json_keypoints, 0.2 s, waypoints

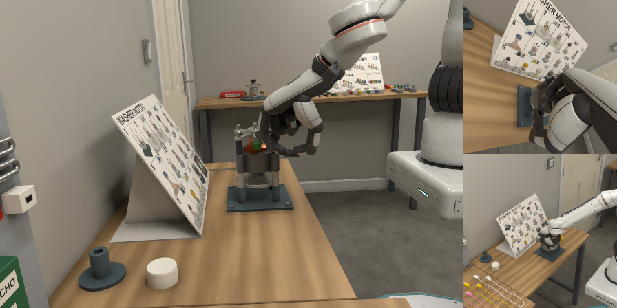R 486 107 944, -7 -16 -98, 86 -51 3, 6, tips 25 47 154, 25 84 156, 9 64 89, -14 60 79, -31 59 72. Base. Camera 599 871 1165, 2 -96 -27, -100 0 -6
{"arm": {"points": [493.7, 126.5, 1062.1, 474.6, 113.7, 943.6, 497.1, 100.5, 944.2], "thumb": [24.6, 46.9, 154.3], "index": [25.5, 84.4, 156.0], "middle": [8.9, 64.2, 88.9], "ring": [-14.1, 60.4, 79.5], "little": [-31.1, 59.3, 71.9]}, "base": [0.0, 0.0, 0.000]}

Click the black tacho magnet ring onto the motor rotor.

{"arm": {"points": [518.2, 98.7, 1101.2, 501.0, 83.8, 983.0, 518.2, 73.7, 983.4], "thumb": [24.9, 52.3, 152.3], "index": [25.7, 79.8, 154.0], "middle": [8.9, 64.2, 88.8], "ring": [-14.6, 60.6, 79.4], "little": [-30.4, 59.0, 72.3]}, "base": [0.1, 0.0, 0.000]}
